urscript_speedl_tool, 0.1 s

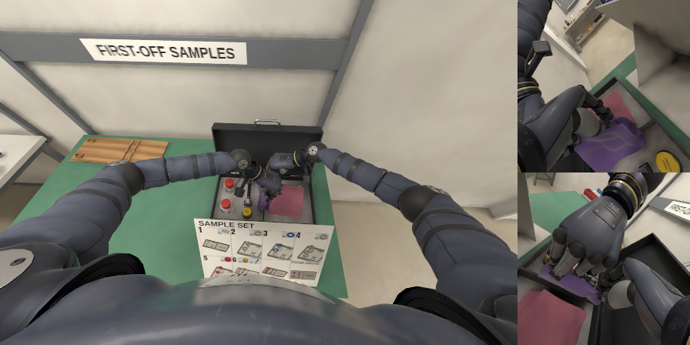R 59 646 400, -21 98 4, -96 -21 17, 0, tips 15 38 125, 23 48 125, 6 48 125, -10 43 56, -22 42 51. L 51 645 305, 6 100 -1, -98 6 17, 0, tips 12 -36 125, 25 -47 124, 7 -51 127, -10 -43 56, -22 -42 51. Base. Head 6 57. Camera 1638, 0 84 54, 100 0 0

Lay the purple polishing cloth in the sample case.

speedl(in_tool([-0.004, -0.060, 0.018, 0.00, 0.00, 0.00]), a=5) # right
rq_move(255) # right
set_thumb([0.000, 0.000, 0.000]) # right
set_index([0.000, 0.000, 0.000]) # right
set_middle([0.000, 0.000, 0.000]) # right
set_ring([0.000, 0.000, 0.000]) # right
set_little([0.000, 0.000, 0.000]) # right
speedl(in_tool([-0.007, -0.047, 0.034, -0.07, -0.02, 0.00]), a=5) # left
rq_move(255) # left
set_thumb([0.000, 0.000, 0.000]) # left
set_index([0.000, 0.000, 0.000]) # left
set_middle([0.000, 0.000, 0.000]) # left
set_ring([0.000, 0.000, 0.000]) # left
set_little([0.000, 0.000, 0.000]) # left
set_base([0.000, 0.000, 0.00])
set_head([0.00, 0.00])
